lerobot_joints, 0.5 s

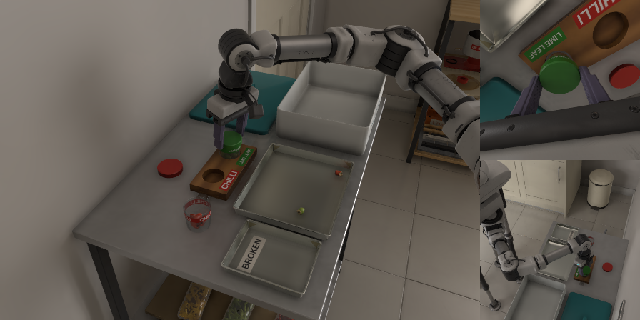R joints 33 102 -83 95 -85 93 -115, 776 140 67, 14 -1 -99, 4 100 0, 57. Torso joints 505. Base. Camera 224 698 616, 54 -58 -62, -74 -68 -1
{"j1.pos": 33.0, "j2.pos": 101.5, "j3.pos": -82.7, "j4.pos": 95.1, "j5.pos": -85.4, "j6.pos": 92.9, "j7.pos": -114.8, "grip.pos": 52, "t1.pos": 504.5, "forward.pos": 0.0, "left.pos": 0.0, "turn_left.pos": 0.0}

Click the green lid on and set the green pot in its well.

{"j1.pos": 32.8, "j2.pos": 101.6, "j3.pos": -83.0, "j4.pos": 95.0, "j5.pos": -85.5, "j6.pos": 93.0, "j7.pos": -114.8, "grip.pos": 62, "t1.pos": 504.3, "forward.pos": 0.0, "left.pos": -0.2, "turn_left.pos": 0.0}
